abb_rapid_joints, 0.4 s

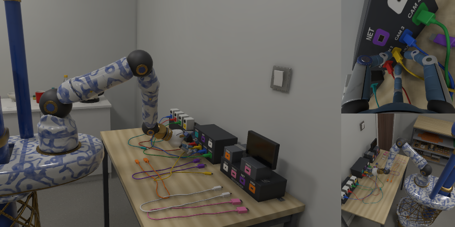R joints 21 57 29 119 9 -56 151, 655 24 43, 88 -2 -47, -47 -2 -88, 32, tips 0 -24 146, 21 12 147, -21 12 146. Torso joints 513. Base. Camera 59 -1050 547, 38 88 -27, 92 -39 4
MoveAbsJ [21.3,57.1,28.6,119.2,9.3,-56.2,150.6], vmax, fine, tool0;
g_MoveTo 32.1;
Set_thumb [0.0,-23.8,146.3];
Set_index [21.3,11.7,146.7];
Set_middle [-20.8,12.1,146.3];
Set_torso [513.3];
Set_base [0.0,0.0,0.0];

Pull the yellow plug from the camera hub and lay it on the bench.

MoveAbsJ [21.0,58.0,28.5,117.0,9.4,-55.0,150.2], vmax, fine, tool0;
g_MoveTo 20.9;
Set_thumb [0.0,-18.1,146.3];
Set_index [14.4,8.1,146.8];
Set_middle [-15.5,9.5,146.4];
Set_base [0.2,0.0,0.0];
